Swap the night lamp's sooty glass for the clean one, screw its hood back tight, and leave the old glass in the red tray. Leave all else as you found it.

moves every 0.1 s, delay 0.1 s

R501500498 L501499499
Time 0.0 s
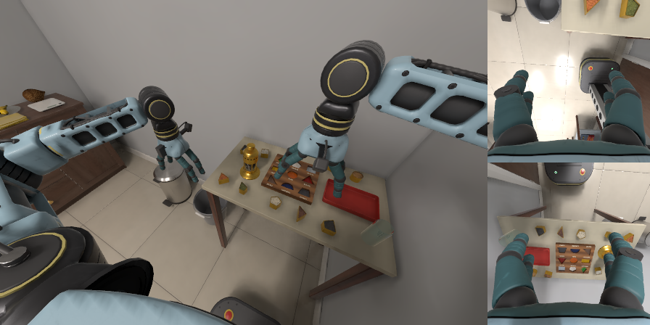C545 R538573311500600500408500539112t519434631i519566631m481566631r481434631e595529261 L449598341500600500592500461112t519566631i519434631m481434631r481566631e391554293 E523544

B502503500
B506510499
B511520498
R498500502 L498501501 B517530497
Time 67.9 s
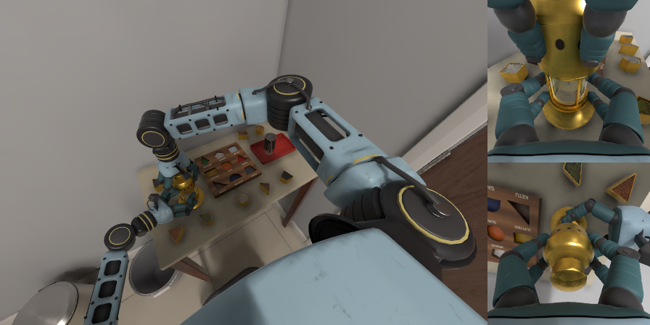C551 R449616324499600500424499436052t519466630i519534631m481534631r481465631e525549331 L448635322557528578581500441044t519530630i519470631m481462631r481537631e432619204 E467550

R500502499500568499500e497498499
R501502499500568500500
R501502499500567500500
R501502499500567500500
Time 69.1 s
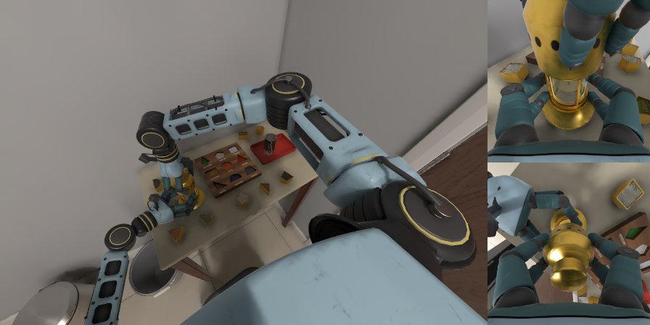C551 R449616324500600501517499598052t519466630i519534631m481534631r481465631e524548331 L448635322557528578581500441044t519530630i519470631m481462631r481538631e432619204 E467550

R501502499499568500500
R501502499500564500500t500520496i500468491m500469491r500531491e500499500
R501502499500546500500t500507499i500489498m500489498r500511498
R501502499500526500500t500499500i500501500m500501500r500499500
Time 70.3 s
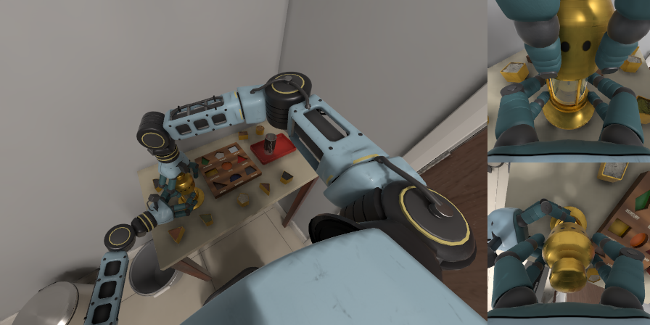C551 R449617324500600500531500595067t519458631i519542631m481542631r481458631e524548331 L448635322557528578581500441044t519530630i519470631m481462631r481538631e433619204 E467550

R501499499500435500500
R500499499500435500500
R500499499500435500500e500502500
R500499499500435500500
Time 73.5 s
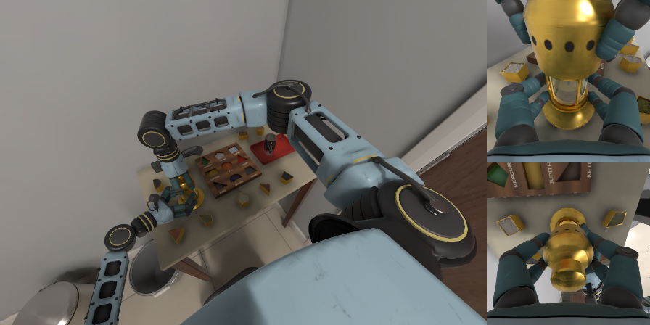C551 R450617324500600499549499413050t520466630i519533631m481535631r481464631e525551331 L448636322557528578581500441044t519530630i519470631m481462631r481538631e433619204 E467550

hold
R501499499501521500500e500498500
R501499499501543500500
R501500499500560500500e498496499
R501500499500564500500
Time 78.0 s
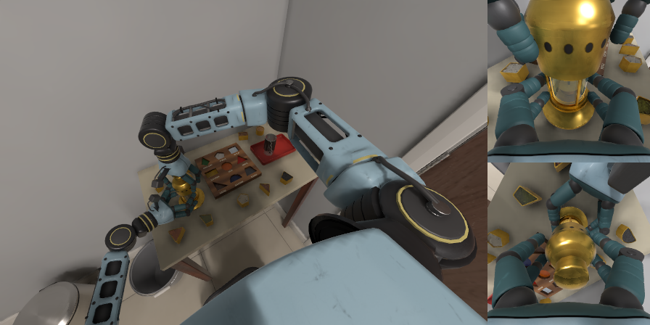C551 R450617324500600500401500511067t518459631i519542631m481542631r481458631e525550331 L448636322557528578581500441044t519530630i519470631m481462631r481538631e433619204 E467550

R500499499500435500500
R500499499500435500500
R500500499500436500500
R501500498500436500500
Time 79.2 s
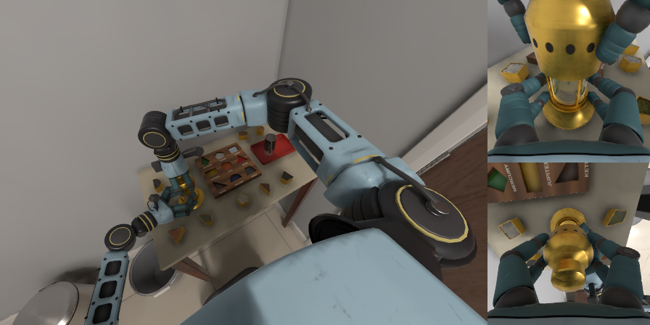C551 R450617324500600500546500411054t519465631i519535631m481537631r481462631e525551331 L448636322557528578581500441044t519530630i519470631m481462631r481538631e433619204 E467550

Rt500526492i500461486m500458485r500542485
Rm500458485r500542485
Rm500458484
R500499498500504500500
R500499498501522500500
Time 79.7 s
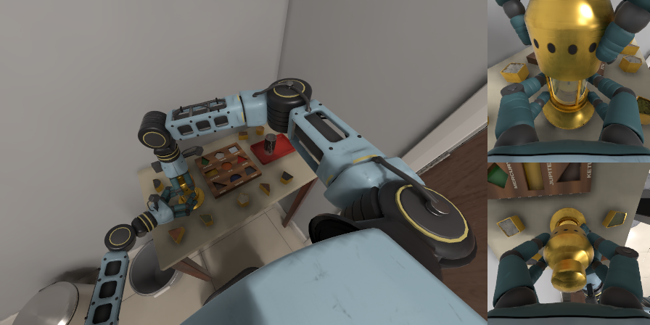C551 R450617324500600500548500412049t519467630i519533631m481535631r481464631e525551331 L448636322557527578581500441044t519530630i519470631m481462631r481538631e433619204 E467550

R500499498501543500500
R501499499500558500500e500500500
R501500499500563500500
R501499499500564500500e500497500
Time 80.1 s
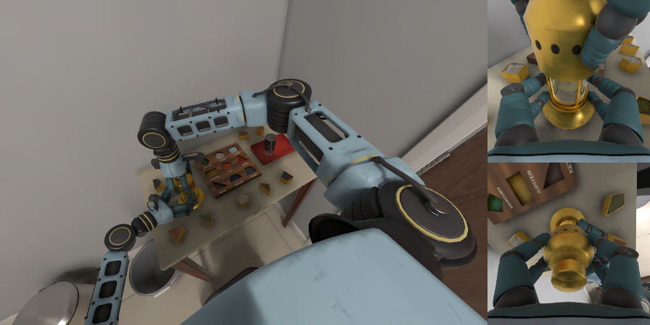C551 R450617323500600500509500400049t519467630i519533631m481535631r481464631e525551331 L448636322557527578581500441044t519530630i519470631m481462631r481538631e433619204 E467550

R500499499501564500500 Le500501500
R500499499500565500500e497496499
R500499500500565500500
R500499500500565499500
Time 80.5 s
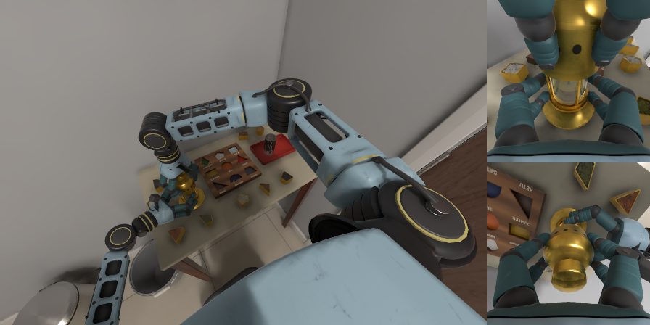C551 R450617323500600500436500423049t519468630i519533631m481536631r481464631e525550331 L448636322557527578581500441044t519530630i519470631m481462631r481538631e433619204 E467550

R500499500500565499500
R501499501500565499500e497497499
R501499501500565499500
R501499501500565499500
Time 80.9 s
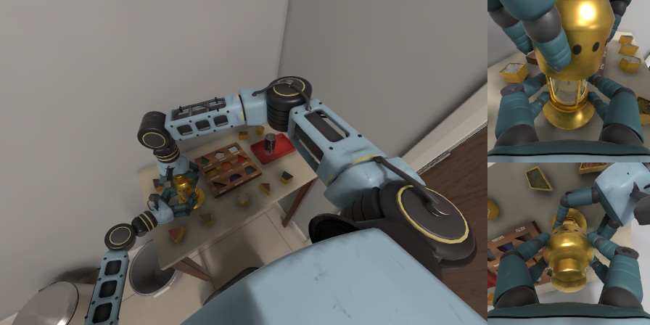C551 R449617323500600500400500491049t519468630i519533631m481536631r481464631e525550331 L448635322557528578581500441044t519530630i519470631m481462631r481538631e433619205 E467550

R502499501500565499500
R502499501500565499500e500498500
R503499501500565499500 Le501499500
R503499501500565499500e498496499
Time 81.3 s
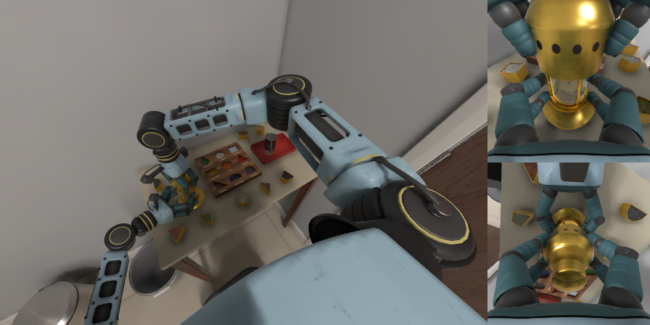C551 R449617323500600500423500564049t519468630i519533631m481536631r481464631e525549331 L448635322557528577581500441044t519531630i519470631m481463631r481538631e433619205 E467550

R503499500500565500500
R503499501500565500500t499523494i501462485m501458484r501541485
R504499501499564500500e499496500
R504499500499564500500
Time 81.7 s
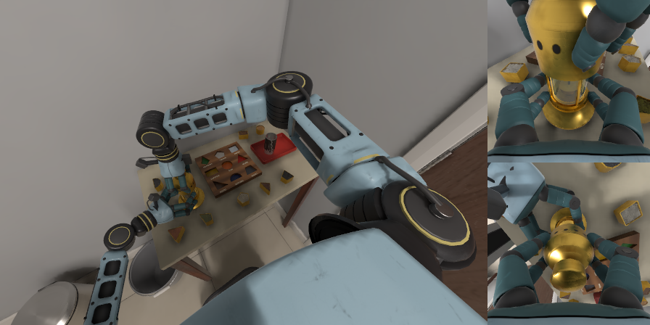C551 R449616324499600501492499600049t520467630i519533631m481535631r481464631e525547331 L448634322557528577581500441044t519531630i519470631m481463631r481538631e433619204 E467550

R504499499499565500500
R503500499499565500500
R503499499499562500500t499518496i501471491m501467490r501532491e500499500
R503499499500544500500t500506499i500490498m500488498r500511498
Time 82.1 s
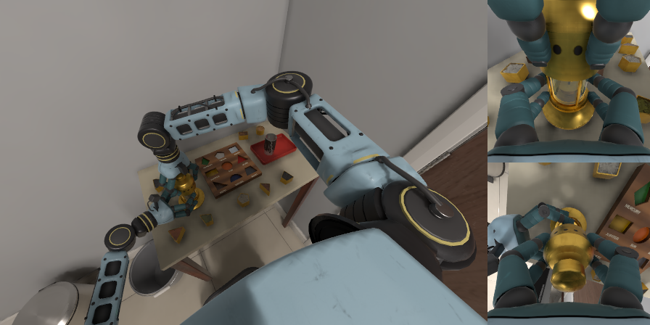C551 R449617324500600500565500576049t520467630i519532631m481535631r481464631e525547331 L448635322557528578581501441044t519531630i519470631m481462631r481538631e433619204 E467550

R503499498500524500500t500499500i500501500m500501500r500499500
R503499498500510500500t500498500i500504500m500504500r500498500
R502499498499501500500t500496500i500505500m500505500r500496500
R502499499499480500500t499494500i500508500m500507500r500495500 Lt500479495i501535485m501543484r501456483
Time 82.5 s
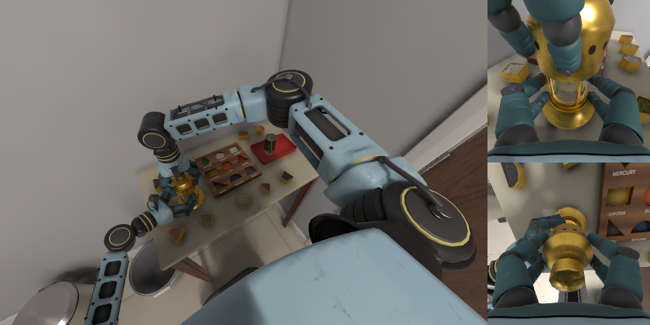C551 R450617324500600500589500545055t520464630i519535631m481537631r481461631e525547331 L448635322557527578581501441044t519531630i519470631m481463631r481538631e433619204 E467550

R501499499500458500500t499495500m500504500e500501500
R501499499500442500500t498496500i500504500r500499500
R500500499500437500500t499499500r500501500
R500500499500436500500e500503500
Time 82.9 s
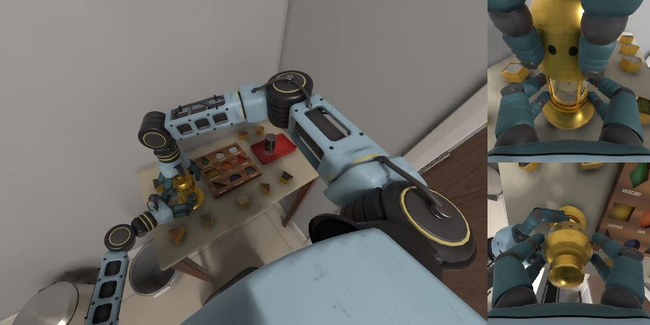C551 R450617324500600500566500575068t519458630i519541631m481542631r481457631e525547331 L448636322557528578581500441044t519530630i519470631m481463631r481538631e433619204 E467550

R501500499500436500500t500501500
R501499499500435500500
R501499499500435500500e500502500
R500499499500435500500
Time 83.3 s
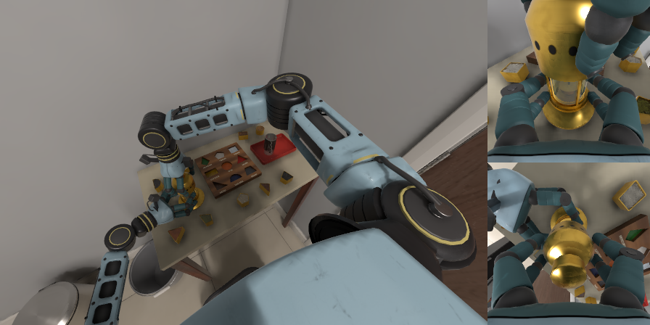C551 R450617324500600500484500599068t518458630i519541631m481542631r481458631e525549331 L448635322557527578581500441044t519531630i519470631m481463631r481538631e433619204 E467550

R500499499500436500500
R500499499500436500500e500503500
R500500499500436500500
R500500499500436500500e500502500
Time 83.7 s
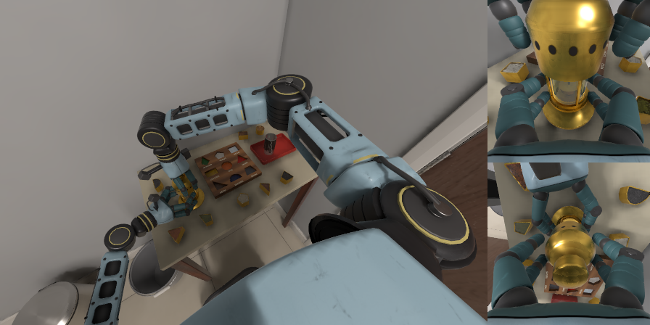C551 R450617324500600500425500566067t518458630i519541631m481542631r481458631e525549331 L448635322557527578581500441044t519531630i519470631m481463631r481538631e433619204 E467550

R500500499500436500500
R501499499500436500500e500501500
R501500499500435500500
R500499499500435500500
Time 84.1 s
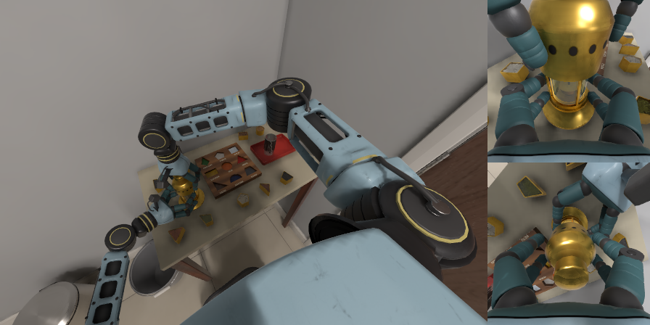C551 R450618324500600500401500484067t518458630i519541631m481542631r481458631e525550331 L448636322557527578581500441044t519531631i519470631m481463631r481538631e433619204 E467550

R500499499500436500500e499500500 Le500501501
R500500499500436500500
R501500499500436500500
R500499499500435500500e500502500 Li501535485m501543484r501456483
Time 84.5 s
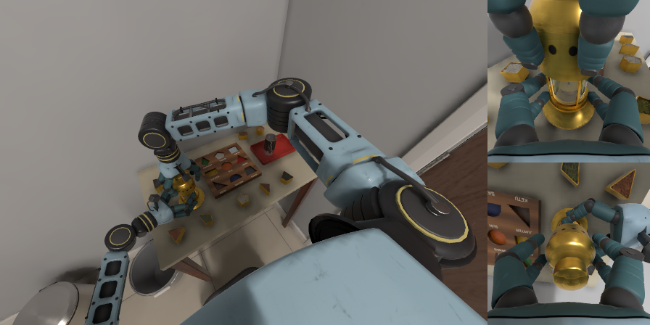C551 R450617324500600500434500425067t518458630i519541631m481542631r481458631e525550331 L448636322557527578581500441044t519531631i519470631m481463631r481538631e433619204 E467550

R500499499500436500500 Li501535485m501543484r501456483
R500500498500436500500 Li501535485m501543484r501456483
R501500498500439500500t500507500i500494500m500494500r500506500e499500500 Le500501501
R501499499500456500500t500502500i500498500m500498500r500502500
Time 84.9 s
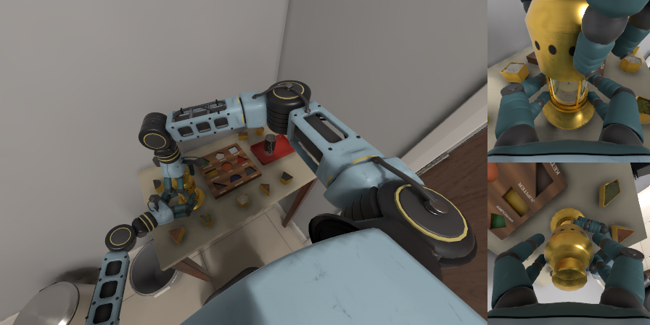C551 R450618324500600500506500400067t518458630i519541631m481542631r481458631e525552331 L448636322557527578581500441044t519531631i519470631m481463631r481538631e433619204 E467550

R500499499501476500500t500509500i500486499m500487499r500513499 Li501535485m501543484r501456483
R500499499t500518498i500472495m500473495r500528495 Li501535485m501543484r501456483
Rt500527494i500460487m500460487r500542487 Li501535485m501543484r501456483
Rt500527493i500462486m500458485r500543485 Li501535485m501543484r501456483
